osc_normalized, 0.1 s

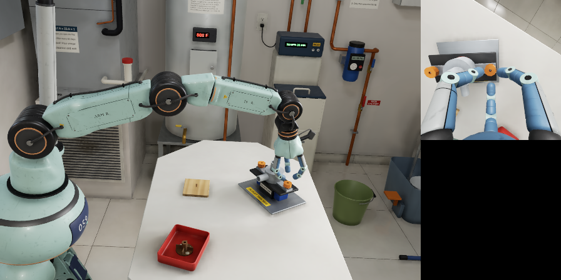R 721 147 129, 17 12 -98, 0 -99 -12, 29, tips 0 -24 146, 19 11 146, -19 11 146. Base. Camera 474 -980 807, -1 89 -45, 100 4 5

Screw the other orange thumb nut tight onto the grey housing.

[0.002, 0.004, 0.000, -0.005, 0.000, 0.000, 0.53, 0.000, 0.000, 0.000, 0.000, 0.000, 0.000, 0.000, 0.000, 0.000, 0.000, 0.000, 0.000]
